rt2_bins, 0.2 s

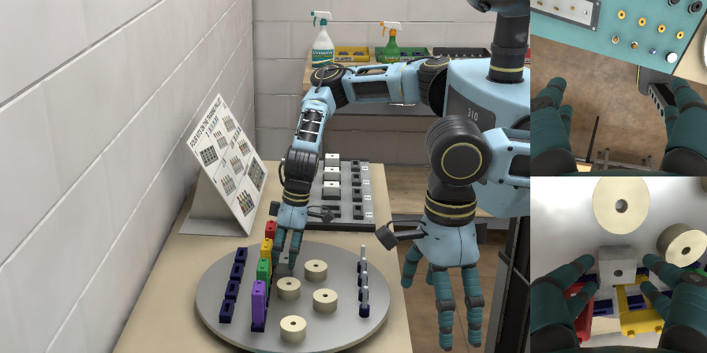R 446 -145 70, 16 5 -99, 34 93 10, 52, tips 19 -34 131, 19 34 131, -19 35 131, -19 -34 131. L 359 443 338, 0 0 -100, 0 -100 0, 112, tips 19 66 131, 19 -66 131, -19 -66 131, -19 66 131. Base. Camera 688 1088 843, -14 -90 -42, -99 16 -2

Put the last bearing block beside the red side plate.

0 128 128 123 128 128 128 156 128 130 128 128 126 128 128 126 128 128 130 128 128 128 128 128 128 128 0 128 128 128 128 128 128 128 128 128 128 128 128 128 128 128
